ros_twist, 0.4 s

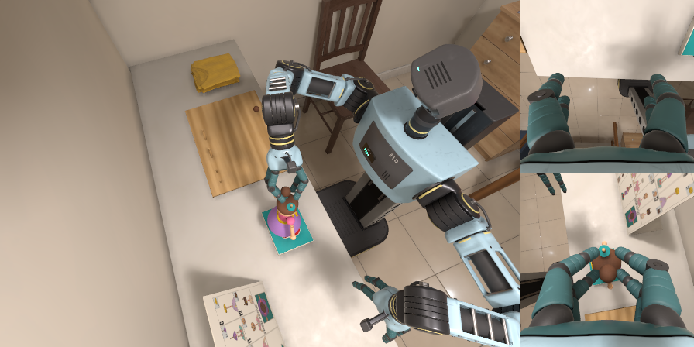R 480 30 335, 11 57 -82, 98 -20 -1, 20, tips 19 -18 131, 19 18 131, -19 20 132, -19 -19 131. L 377 362 211, 0 0 -100, 0 -100 0, 112, tips 19 66 131, 19 -66 131, -19 -66 131, -19 66 131. Base. Camera 635 244 945, -16 -43 -89, -92 39 -2

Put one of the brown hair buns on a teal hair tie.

right_twist: {linear: {x: 0.000, y: 0.000, z: 0.000}, angular: {x: 0.00, y: 0.00, z: 0.00}}
right_gripper: {position: 0.038}
right_thumb: {thumb_x: 0.000, thumb_y: -0.022, thumb_z: 0.000}
right_index: {index_x: 0.000, index_y: 0.022, index_z: 0.000}
right_middle: {middle_x: 0.000, middle_y: 0.029, middle_z: -0.003}
right_ring: {ring_x: 0.000, ring_y: -0.033, ring_z: 0.003}
left_twist: {linear: {x: 0.000, y: 0.000, z: 0.000}, angular: {x: 0.00, y: 0.00, z: 0.00}}
left_gripper: {position: 0.112}
left_thumb: {thumb_x: 0.000, thumb_y: 0.000, thumb_z: 0.000}
left_index: {index_x: 0.000, index_y: 0.000, index_z: 0.000}
left_middle: {middle_x: 0.000, middle_y: 0.000, middle_z: 0.000}
left_ring: {ring_x: 0.000, ring_y: 0.000, ring_z: 0.000}
cmd_vel: {linear: {x: 0.000, y: 0.000}, angular: {z: 0.000}}
